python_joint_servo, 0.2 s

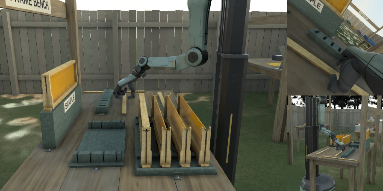R joints 30 -9 95 28 -58 -49, 475 -116 17, 3 0 -100, 99 17 3, 23, tips 23 27 128, 22 85 130, 8 52 89, -13 48 80. Torso joints 805. Base. Camera 210 1367 440, 9 -96 -26, -100 -10 0
arm.servo_j([0.526, -0.156, 1.658, 0.495, -1.004, -0.857])
arm.gripper.move(0.023)
arm.move_thumb(0.023, 0.027, 0.128)
arm.move_index(0.022, 0.085, 0.130)
arm.move_middle(0.008, 0.052, 0.089)
arm.move_ring(-0.013, 0.048, 0.080)
torso.move(0.805)
base.move(0.000, 0.000, 0.000)

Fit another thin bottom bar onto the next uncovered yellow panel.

arm.servo_j([0.525, -0.154, 1.651, 0.496, -0.999, -0.858])
arm.gripper.move(0.022)
arm.move_index(0.022, 0.084, 0.130)
arm.move_middle(0.008, 0.053, 0.089)
